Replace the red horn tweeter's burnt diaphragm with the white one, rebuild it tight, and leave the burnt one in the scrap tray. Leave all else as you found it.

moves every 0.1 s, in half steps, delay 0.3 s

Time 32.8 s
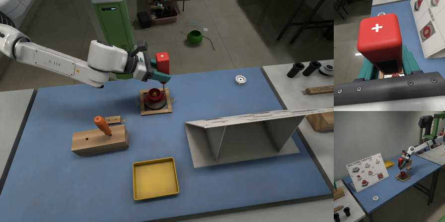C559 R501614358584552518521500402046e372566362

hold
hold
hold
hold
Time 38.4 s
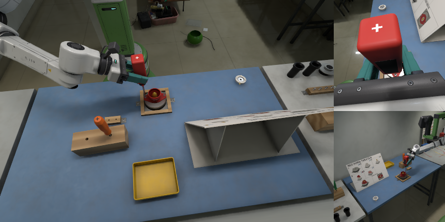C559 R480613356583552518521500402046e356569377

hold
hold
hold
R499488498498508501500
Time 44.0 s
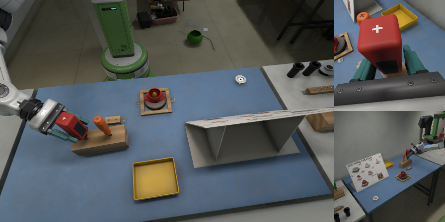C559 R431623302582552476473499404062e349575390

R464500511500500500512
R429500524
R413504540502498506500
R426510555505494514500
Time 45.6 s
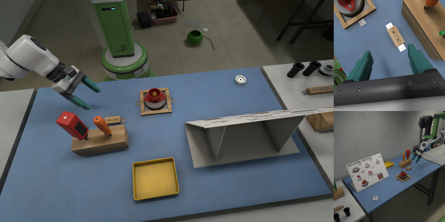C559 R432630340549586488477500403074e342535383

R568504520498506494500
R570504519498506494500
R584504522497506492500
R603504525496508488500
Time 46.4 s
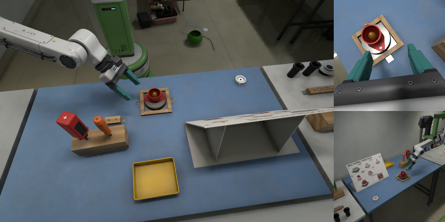C559 R473632352559578478466500406074e359561370

R539528509
R522540507499502498500
R508546504e513524508
R501544502e506514505
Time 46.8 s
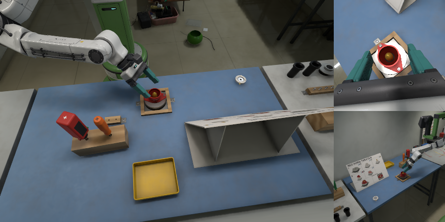C559 R487635355563573474461500408074e368578371

R500526500e502508503
Re500504503
hold
hold
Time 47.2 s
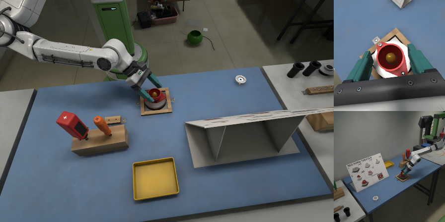C559 R488644356563573473461500408074e370582373

hold
hold
hold
R499498498
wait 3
R500500500500500500460
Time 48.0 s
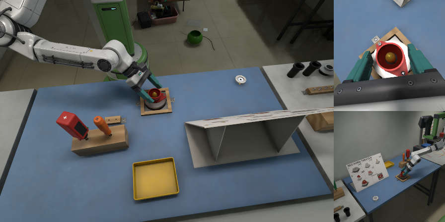C559 R488644356563573473461500408074e370582373

R500500500500500500460
R500498500500500500460
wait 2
R501500502500500500460
R501500502500500500460
R500500500500500500490
R500496500500500500490
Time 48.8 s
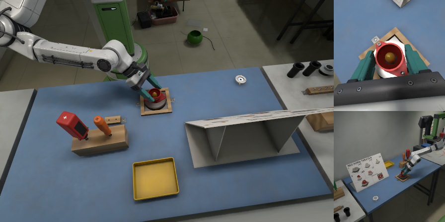C559 R488643355563573473461500408055e370582373

R498490501500500500490
R500474500
R500460500
R501462502
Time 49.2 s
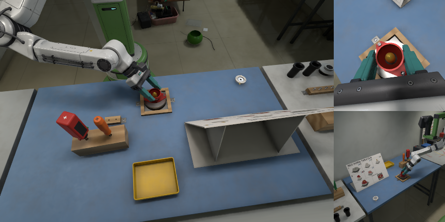C559 R488643356563573473461500408055e370582373

R501478502
hold
hold
hold
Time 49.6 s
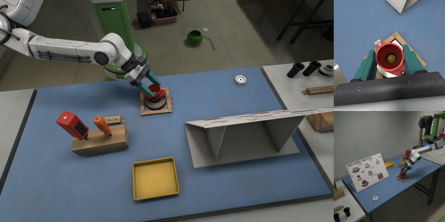C559 R488636356563573473461500408055e369579371

hold
R507472500500498500500
R519450499500496500500
R549460500500490500500
R579488501500486500500
R596502501500482500500e591498448
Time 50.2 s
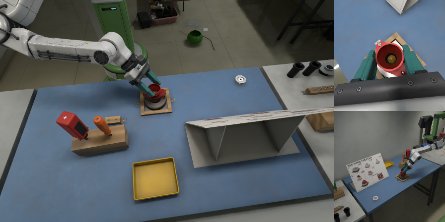C559 R489632356563573473461500408055e370577369

R599504501500482500500e595494450
R599504501499482498500e595492457
R597504502499482498500
R596504501499480498500
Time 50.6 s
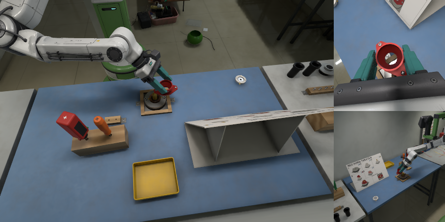C559 R506630356565574481472500404055e388576359

R596504501500480500500
R598504499500482500500
R596504501500482500500
R590508500499482498500
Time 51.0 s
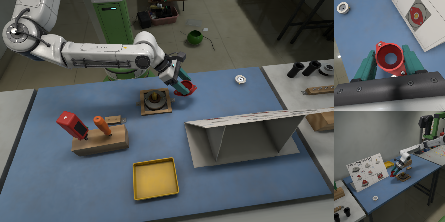C559 R526631356567573490485500401055e408574352

R582512498499482498500
R560532499499488498500
R536550499
R514568500
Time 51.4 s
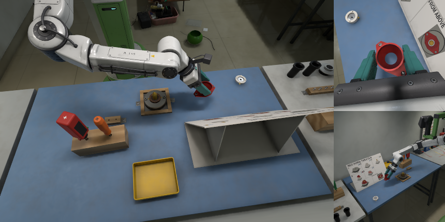C559 R546633356568574499498500400055e428572351

R503572498500500500500
R500558500
R499536498
R497522500
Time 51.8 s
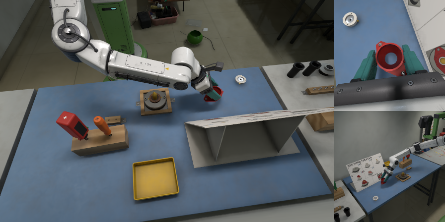C559 R553644356568573502502500400055e435579355

R497516500
hold
R501502502
hold
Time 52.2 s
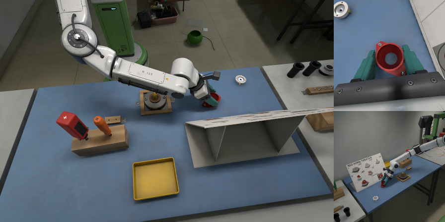C559 R553651356568573502502500400055e435581357

hold
R500500500500500500513
hold
hold
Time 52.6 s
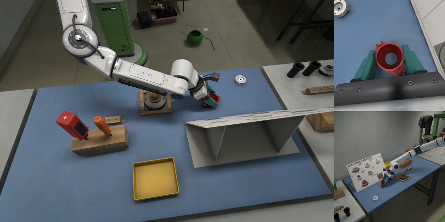C559 R553652356568573501502500400055e435582357

hold
hold
hold
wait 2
R498464501500500500473
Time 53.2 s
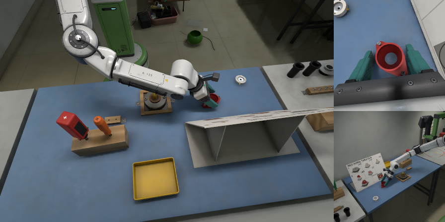C559 R553653356568573501502500400068e435582357

R496432501
R479432498503508505500
R460456499508516514500
R440476498509522520500
R430490498511526522500
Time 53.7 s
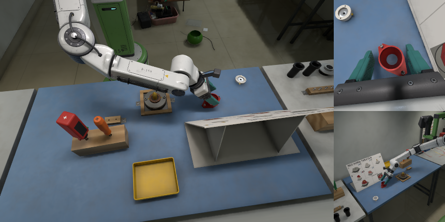C559 R553646356568573501502500400068e434578355

R424498500512530524500
R424498500510530525500
R421496499510528525500e472476488
R421496499512528524500e472474488
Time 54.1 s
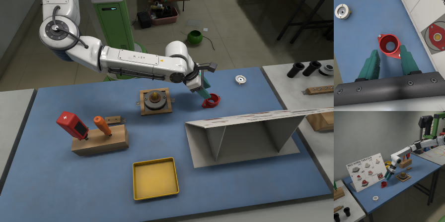C559 R540639356557582496484506401041e425571350

R422496501512530524500e474480491
R422498501513530525500
R422496501513528525500
R422496501510528525500
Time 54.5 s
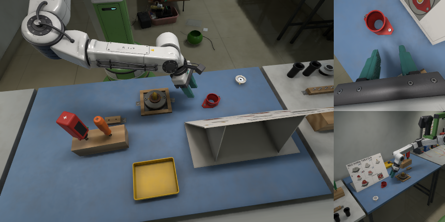C559 R523639356541591492463509408041e419566348

R423496503510528525500
R422496504513530525500
R422496504513530525500
R426496503512528524500
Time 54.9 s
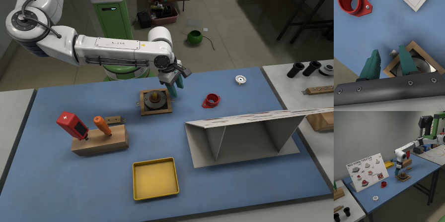C559 R507638356524597492443508418041e413563347

R439504504509524520500
R453512504507518517500
R471526501505510511500
R484536502
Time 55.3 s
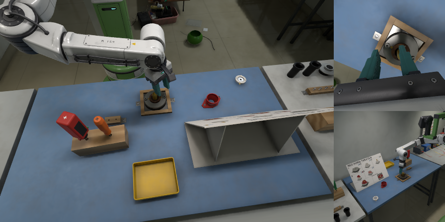C559 R493637356508600497428504431041e408561347

R494544502
R498540501
R500526500
R500508500
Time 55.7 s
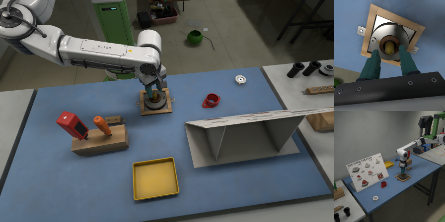C559 R486643357500600500422500438041e407564348

hold
hold
R500500500500500500460
hold
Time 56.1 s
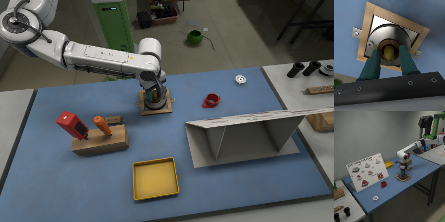C559 R486648357500600500422500437041e407566348

hold
hold
hold
hold
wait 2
